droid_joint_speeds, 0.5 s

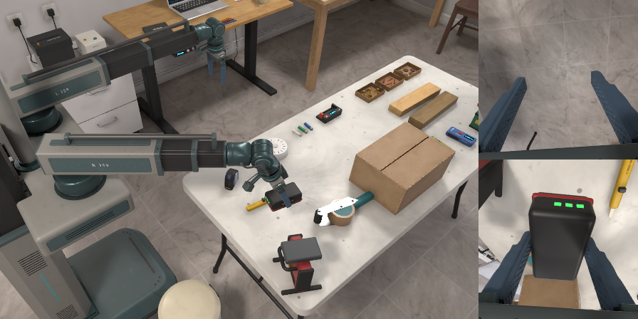R joints 38 76 56 9 -71 -25, 551 -521 920, 34 -9 -93, 26 97 0, 60. L joints 0 154 188 0 -90 0, 793 170 904, 0 0 -100, 0 100 0, 80. Torso joints 654. Camera -83 -1095 1938, 44 55 -71, 78 -62 0

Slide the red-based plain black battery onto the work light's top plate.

[0.38, -0.034, -0.033, 0.07, 0.01, -0.14, 0.38, 0.00, 0.000, 0.000, 0.00, 0.00, 0.00, 0.00, 0.000]
